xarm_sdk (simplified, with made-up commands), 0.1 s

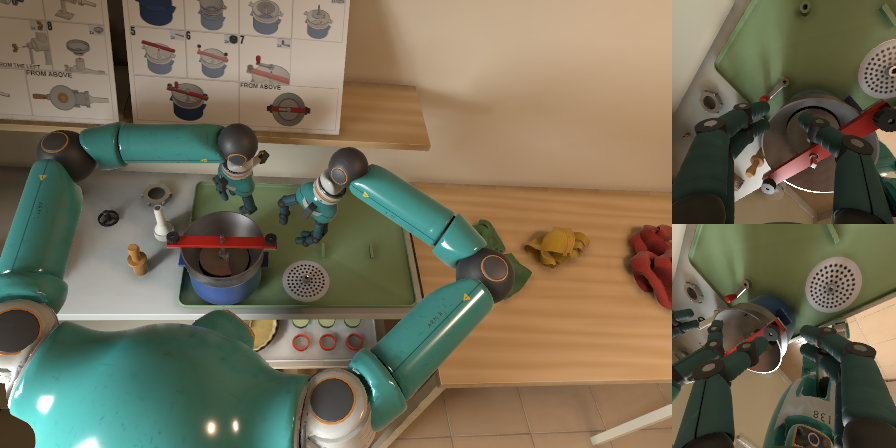R 431 -85 216, 0 38 -93, -35 -87 -35, 35, tips 0 -26 145, 12 26 146, -12 26 147. L 484 62 196, 20 12 -97, -54 -81 -21, 31, tips 0 25 146, 12 -24 147, -12 -24 147. Base. Camera -162 -180 1033, 61 1 -79, 18 -98 13
right.set_servo_cartesian([430.7, -84.9, 216.3, -159.2, 7.5, -19.4])
right.set_gripper_position(235)
right.move_thumb(0.0, -26.3, 145.4)
right.move_index(11.5, 25.5, 146.5)
right.move_middle(-11.5, 25.8, 146.7)
left.set_servo_cartesian([484.0, 62.0, 195.7, -167.7, -5.3, -34.7])
left.set_gripper_position(210)
left.move_thumb(0.0, 24.7, 145.6)
left.move_index(11.5, -23.6, 146.8)
left.move_middle(-11.5, -23.6, 146.8)
base.move(0.0, 0.0, 0.0)

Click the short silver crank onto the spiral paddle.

right.set_servo_cartesian([432.7, -96.3, 215.7, -152.5, -0.3, 0.5])
right.move_thumb(0.0, -26.2, 145.5)
right.move_index(11.5, 25.6, 147.0)
right.move_middle(-11.5, 26.5, 146.5)
left.set_servo_cartesian([511.6, 46.2, 169.8, -166.5, -8.6, -26.3])
left.set_gripper_position(207)
left.move_thumb(0.0, 24.2, 145.5)
left.move_index(11.5, -23.4, 146.8)
left.move_middle(-11.5, -23.7, 146.7)
